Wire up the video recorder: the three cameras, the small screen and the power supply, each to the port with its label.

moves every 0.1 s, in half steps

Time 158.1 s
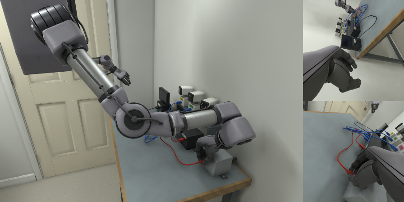C522 R553615379500600501459499591004t518540622i522560626m505558625r488543555l472540551e488555351 L451591574551581529436513576030t515475624i522431625m505431625r489460566l473462559e345539541

Rt502530484i498477490m500483491
R518494503
R520492501
R522492500
R522492502
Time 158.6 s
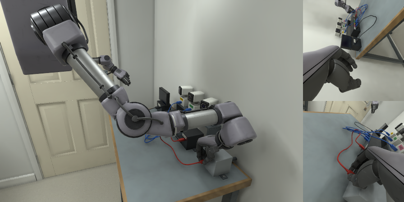C522 R554615379500600502459499591004t518540622i522560626m505558625r488543555l472540551e489554351 L451591574550581529436513576030t515475624i522431625m505431625r489460566l473462559e345539541

R518494503
hold
hold
R506498501
R498500502
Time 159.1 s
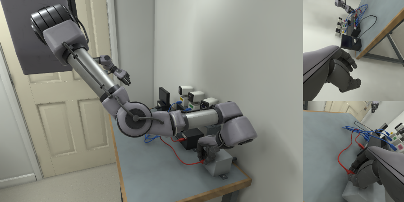C522 R554615379501600502459499591004t517540622i522560626m505558625r488543555l472540551e489555352 L451590574551581529436513576030t515475624i522431625m505431625r489460566l473462559e345539541

R494500501
Rt502523489i499483493m500486493
Rt501508497i500494498m500495498
R500500502t501500500i500501500m500501500
hold
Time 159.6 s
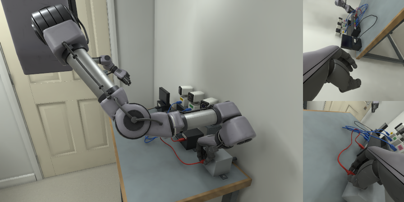C522 R554615379502600502460499592008t517538623i522561626m505559626r488543555l472540551e488555350 L452590574551581529436513576030t515475624i522431625m505431625r489460566l473462559e345539541

R500498500t500500499i500501500m500501500
R494486499i500501500m500501500
R487470496t500499500i500503500m500503500
R470458487t500494501i501506500m500506500r500499503l500499502
R452454482t499492501i500505499r500498506l500498505
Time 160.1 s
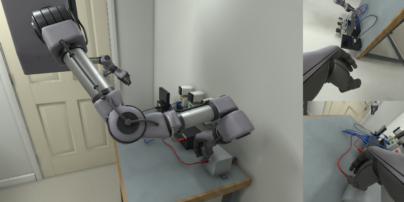C522 R550608377502600501460500592016t517534623i522566626m505564626r488542557l472539552e485554344 L452590574551581529436513576030t515475624i522431625m505431625r489460566l473462559e345539541

R435454477t498493501i500502499r500498507l501498505
R427456474i500499499r500498506l500499505
R431462474t499495501i500502500m500503500r500499504l500500504
R441468478t500492501i501506500m500507500r500500503
R456476484t500490500i501509500m500509499l500500501
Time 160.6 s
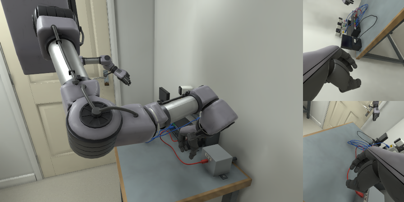C522 R533599372502600501460500591032t515523624i523570625m505571626r489540565l473538559e474540318 L452590574551581529436513576030t515475624i522431625m505431625r489460566l473462559e345539541

R467484488t500489500i501511500m500510499
R485492495t500489500i501511500m500511500
Rt500490500i501510500m500510500
Rt500493500
Rm500503500
